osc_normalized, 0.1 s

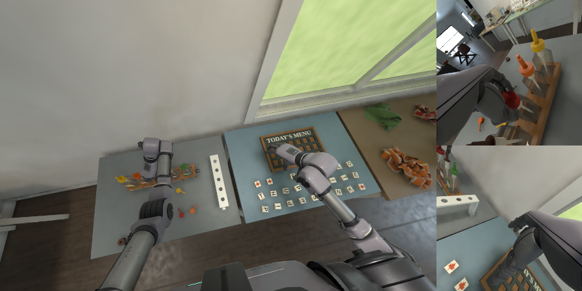R 351 -330 1092, 0 0 -100, 91 42 0, 96, tips 15 -12 123, 26 105 124, 5 106 125, -16 106 122, -40 102 103. L 450 320 950, 1 0 -100, 80 -60 1, 42, tips 15 -19 124, 23 -75 126, 5 -75 125, -11 -40 66, -27 -38 59. Base. Camera 215 -11 1789, 36 -7 -93, -20 -98 0

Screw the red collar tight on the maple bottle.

[0.000, 0.000, 0.000, 0.000, 0.000, 0.000, -1.00, 0.000, 0.000, 0.000, 0.000, 0.000, 0.000, 0.000, 0.000, 0.000, 0.000, 0.000, 0.000, 0.000, 0.000, 0.000, -0.001, -0.001, 0.005, -0.002, -0.001, 0.137, 0.13, 0.000, 0.000, 0.000, 0.000, 0.000, 0.000, 0.000, 0.000, 0.000, 0.000, 0.000, 0.000, 0.000, 0.000, 0.000, 0.000, 0.000, 0.000]
